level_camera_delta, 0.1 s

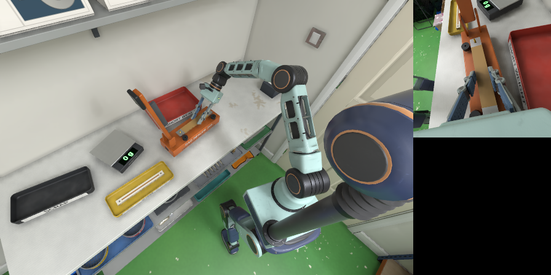R 0 776 657, -45 77 -46, -72 0 70, 35. Base. Camera 873, 5 82 57, 100 -6 0

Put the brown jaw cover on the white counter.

R500488500500500500493 B500500500
